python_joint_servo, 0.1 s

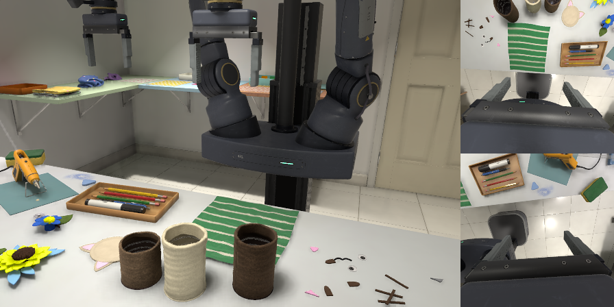R joints 23 -8 1 98 -18 82 -22, 306 -413 1043, 0 0 -100, 0 -100 0, 110. L joints -41 34 -5 75 -13 84 39, 445 -14 1034, 0 0 -100, 0 -100 0, 110. Torso joints 437. Base. Camera 1059 250 1105, -88 -36 -32, -38 92 1
right.servo_j([0.406, -0.137, 0.009, 1.709, -0.323, 1.438, -0.375])
right.gripper.move(0.110)
left.servo_j([-0.707, 0.594, -0.085, 1.305, -0.235, 1.460, 0.683])
left.gripper.move(0.110)
torso.move(0.437)
base.move(0.000, 0.000, 0.000)

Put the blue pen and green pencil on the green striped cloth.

right.servo_j([0.406, -0.132, 0.012, 1.711, -0.322, 1.433, -0.357])
right.gripper.move(0.070)
left.servo_j([-0.704, 0.591, -0.086, 1.312, -0.235, 1.456, 0.680])
left.gripper.move(0.070)
